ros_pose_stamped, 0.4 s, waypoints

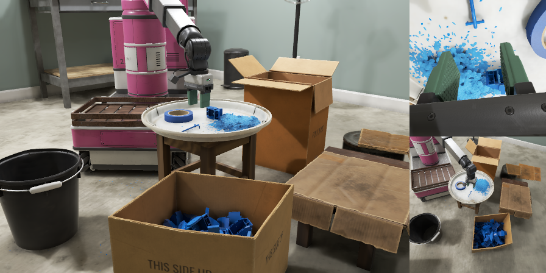R 691 333 426, 0 0 -100, -68 -73 0, 50. Camera 1946 409 733, -94 -4 -33, -4 100 -1
pose: {position: {x: 0.6907, y: 0.3330, z: 0.4263}, orientation: {x: 0.931, y: -0.366, z: -0.001, w: 0.001}}
gripper: {position: 0.0498}

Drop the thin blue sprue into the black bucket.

pose: {position: {x: 0.6965, y: 0.3254, z: 0.3892}, orientation: {x: 0.920, y: -0.393, z: -0.001, w: 0.000}}
